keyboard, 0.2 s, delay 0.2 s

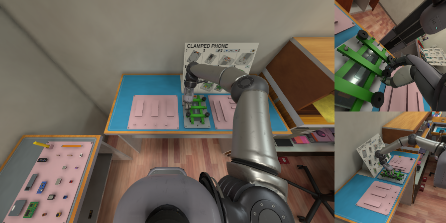R 120 544 368, -1 100 0, -21 0 -98, 20, tips 13 24 105, 20 56 105, 6 56 105, -8 34 55. Base. Head 0 59. Camera 602, 0 86 51, 100 0 0

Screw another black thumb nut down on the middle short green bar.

> f1 e11 x16 ring 0 0 -1
